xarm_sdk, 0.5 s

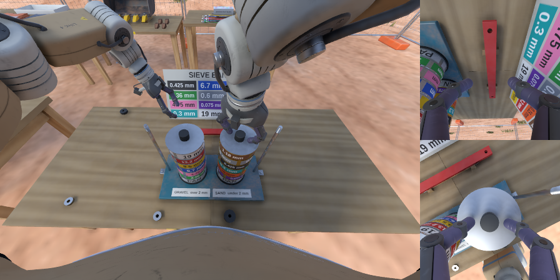R 333 -74 254, 23 -14 -96, -50 -86 1, 43, tips 0 -31 146, 0 28 147. L 533 149 164, 0 -44 -90, 100 0 0, 53, tips 0 35 146, 0 -34 147. Base. Camera 99 2 545, 59 1 -80, 2 -100 0
right.set_servo_cartesian([332.7, -74.5, 253.6, 179.4, -15.6, -30.0])
right.set_gripper_position(288)
right.move_thumb(0.0, -30.8, 145.8)
right.move_index(0.0, 28.5, 146.8)
left.set_servo_cartesian([533.0, 149.3, 164.1, -179.7, 26.1, 90.2])
left.set_gripper_position(355)
left.move_thumb(0.0, 35.1, 145.6)
left.move_index(0.0, -34.1, 147.0)
base.move(0.0, 0.0, 0.0)

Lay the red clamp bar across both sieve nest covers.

right.set_servo_cartesian([386.9, -103.7, 271.2, 179.8, -4.8, -45.1])
right.set_gripper_position(348)
right.move_thumb(0.0, -34.7, 145.6)
right.move_index(0.0, 34.6, 146.6)
left.set_servo_cartesian([532.9, 149.5, 164.1, -179.7, 26.1, 90.2])
left.set_gripper_position(353)
left.move_thumb(0.0, 34.9, 145.5)
left.move_index(0.0, -34.0, 147.1)
base.move(0.1, 0.1, 0.0)
